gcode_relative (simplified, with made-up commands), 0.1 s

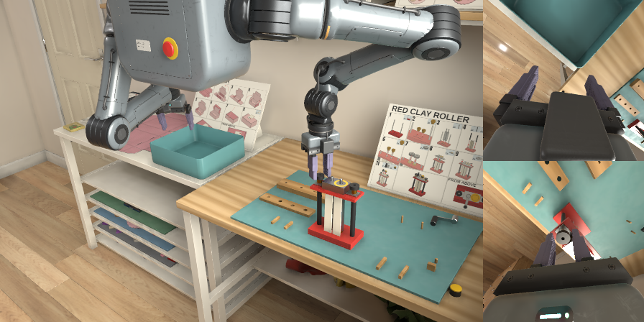R 251 -222 202, -1 0 -100, 87 -50 -1, 34. L 255 382 226, 23 12 -97, 49 -87 2, 94. Base. Camera -712 -811 783, 66 61 -43, 65 -76 -7

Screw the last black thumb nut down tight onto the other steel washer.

T1 G91 G1 X-0.1 Y-0.3 Z0.1 A0.3 B0.0 C11.4 S34.3
